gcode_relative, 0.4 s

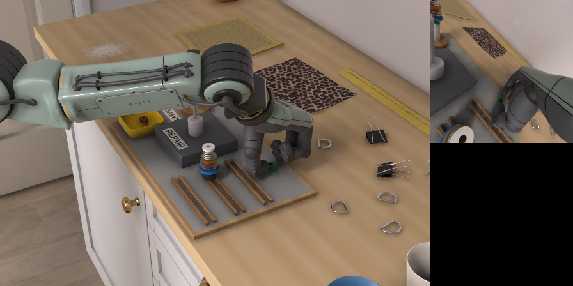R 659 -82 913, 0 0 -100, 87 50 0, 11, tips 22 35 129, 23 78 131, 8 52 89, -14 48 80. Camera 369 -949 1582, 18 81 -56, 97 -23 -2

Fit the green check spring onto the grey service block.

G91 G1 X0.2 Y0.1 Z-8.1
